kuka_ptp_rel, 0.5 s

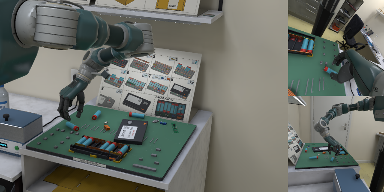R joints 76 17 -108 73 122 -72 -108, 444 28 69, -1 0 -100, -89 45 1, 30, tips 15 24 125, 24 69 125, 6 69 125, -10 40 66, -21 39 60. Torso joints 834. Base. Camera -780 -726 677, 88 34 -34, 37 -93 4

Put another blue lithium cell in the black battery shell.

PTP_REL {A1 -1.45, A2 -2.51, A3 -0.03, A4 -3.81, A5 -0.51, A6 -1.24, A7 -2.29}
GRIP(30.7)
